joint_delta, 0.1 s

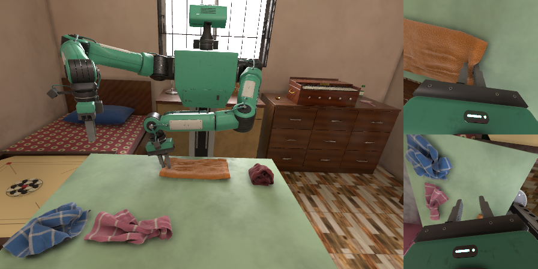R joints 115 55 -118 91 -76 82 -78, 625 -390 1005, 1 0 -100, -94 -35 -1, 40. L joints 69 -11 -91 76 68 -101 87, 473 -166 796, 1 24 -97, -1 -97 -24, 14. Torso joints 603. Base. Camera 1306 -34 1320, -92 2 -40, 0 100 4

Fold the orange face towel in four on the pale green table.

R500499500500500500500501 L510481478472514477498493 B500500500
